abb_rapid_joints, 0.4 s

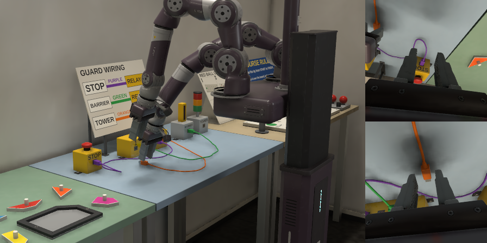R joints -44 62 44 37 -31 26 72, 475 140 38, 32 -1 -95, 2 100 0, 34. L joints 18 7 60 100 -26 -6 16, 392 288 169, 32 5 -95, -15 99 1, 34. Torso joints 826. Base. Camera -800 1647 640, 57 -79 -23, -81 -59 1
T_ROB_R: MoveAbsJ [-43.9,62.0,44.1,37.0,-31.0,26.3,71.7], vmax, fine, tool0;
T_ROB_R: g_MoveTo 33.8;
T_ROB_L: MoveAbsJ [18.3,7.0,60.0,100.0,-25.7,-6.3,16.2], vmax, fine, tool0;
T_ROB_L: g_MoveTo 33.8;
Set_torso [826.5];
Set_base [0.0,0.0,0.0];

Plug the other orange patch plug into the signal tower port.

T_ROB_R: MoveAbsJ [-44.1,67.0,42.8,33.8,-32.1,25.7,72.9], vmax, fine, tool0;
T_ROB_L: MoveAbsJ [18.3,7.1,59.9,100.1,-25.7,-6.4,16.3], vmax, fine, tool0;
